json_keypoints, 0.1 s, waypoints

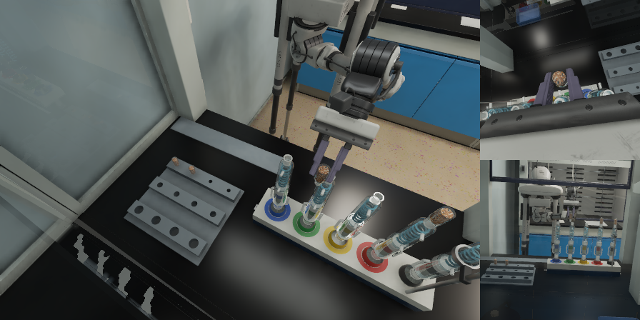R 872 262 442, 70 0 -71, 0 -100 0, 24. Base. Camera 1169 265 862, -47 -32 -82, -51 86 -4
{"arm": {"points": [787.8, 262.0, 527.3, 872.3, 283.6, 442.0, 872.2, 239.9, 442.0]}, "base": [0.0, 0.0, 0.000]}

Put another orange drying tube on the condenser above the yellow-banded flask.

{"arm": {"points": [767.3, 339.5, 541.0, 851.8, 360.8, 456.1, 852.4, 320.6, 456.2]}}
